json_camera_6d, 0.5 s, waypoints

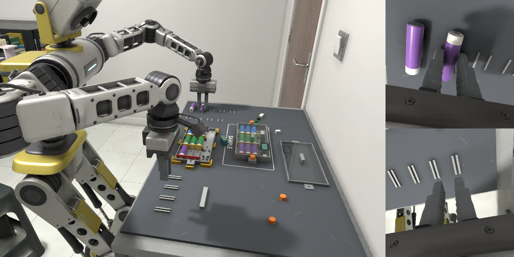R -64 103 668, -1 89 46, -18 45 -88, 15. L 44 -100 1275, -1 89 45, 98 9 -15, 17. Base. Camera 516, 1 -89 -45
{"right": {"position": [-0.064, 0.103, 0.668], "rotation": [0.984, 0.090, -0.152, -0.176, 0.450, -0.876], "gripper": 0.015}, "left": {"position": [0.044, -0.100, 1.275], "rotation": [0.178, -0.443, 0.879, 0.984, 0.092, -0.152], "gripper": 0.017}, "base": [0.000, 0.000, 0.000]}

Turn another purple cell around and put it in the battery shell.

{"right": {"position": [-0.064, 0.103, 0.668], "rotation": [0.984, 0.089, -0.152, -0.176, 0.450, -0.876], "gripper": 0.015}, "left": {"position": [0.043, -0.116, 1.265], "rotation": [0.195, -0.441, 0.876, 0.981, 0.100, -0.167], "gripper": 0.012}, "base": [0.000, 0.000, 0.000]}
